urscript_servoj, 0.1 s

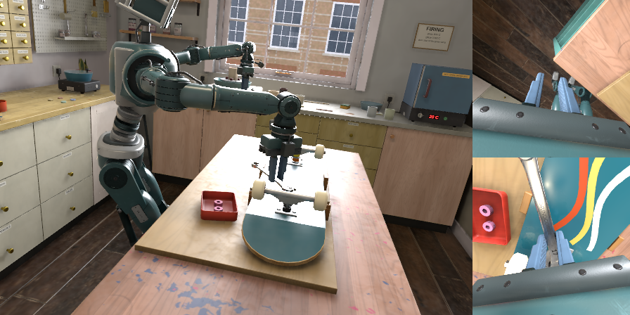R joints 103 83 -105 81 -88 89 75, 402 -566 124, -1 0 -100, 98 22 -1, 18. L joints 100 51 -86 80 -86 103 -147, 519 329 233, -1 0 -100, 5 -100 0, 26. Torso joints 417. Base. Camera 48 -1445 492, 24 91 -32, 97 -22 10
servoj([1.8047, 1.4554, -1.8367, 1.4224, -1.5406, 1.5480, 1.3155]) # right
rq_move(213) # right
servoj([1.7498, 0.8882, -1.4980, 1.3980, -1.4928, 1.8043, -2.5713]) # left
rq_move(195) # left
set_torso([0.417])
set_base([0.000, 0.000, 0.0000])

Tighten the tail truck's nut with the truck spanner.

servoj([1.7890, 1.4168, -1.8296, 1.3857, -1.5303, 1.5412, 1.4907]) # right
rq_move(255) # right
servoj([1.7493, 0.8884, -1.4982, 1.3976, -1.4934, 1.8034, -2.5721]) # left
set_base([0.000, 0.000, -0.0001])
